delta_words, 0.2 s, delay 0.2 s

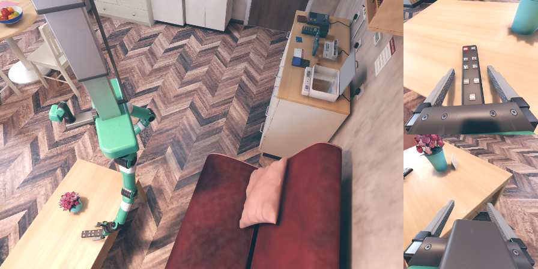R -709 1708 966, -67 60 -44, -43 17 89, 80. L -719 1800 437, -79 60 -7, -9 0 100, 80. Base. Camera 2269, 1 82 58, 100 -1 0

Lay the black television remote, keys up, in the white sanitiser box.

R right 0 L left 1 down 3 tipaway 0 close 40 B500500500
